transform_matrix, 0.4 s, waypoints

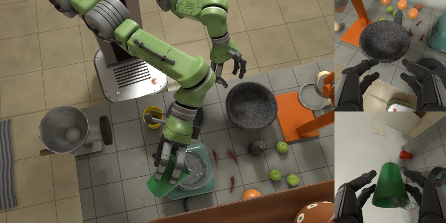R 798 -19 1299, 68 -54 -49, -52 12 -85, 60, tips 18 -38 147, 18 38 146, -18 39 147, -18 -39 147. L 551 312 1089, 60 14 -79, 23 -97 0, 50, tips 18 33 147, 18 -33 147, -18 -33 147, -18 33 146. Camera 853 -33 2043, -26 9 -96, 33 94 0
right matrix: -0.517 -0.516 0.683 0.798 -0.833 0.118 -0.541 -0.019 0.198 -0.849 -0.491 1.299; gripper: 0.060; thumb: 0.018 -0.038 0.147; index: 0.018 0.038 0.146; middle: -0.018 0.039 0.147; ring: -0.018 -0.039 0.147
left matrix: 0.767 0.230 0.599 0.551 0.183 -0.973 0.139 0.312 0.615 0.003 -0.788 1.089; gripper: 0.050; thumb: 0.018 0.033 0.147; index: 0.018 -0.033 0.147; middle: -0.018 -0.033 0.147; ring: -0.018 0.033 0.146

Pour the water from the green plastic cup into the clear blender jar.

right matrix: -0.536 -0.464 0.705 0.796 -0.797 0.000 -0.605 -0.017 0.281 -0.886 -0.370 1.304; gripper: 0.059; index: 0.018 0.037 0.146; middle: -0.018 0.019 0.143; ring: -0.018 -0.021 0.144
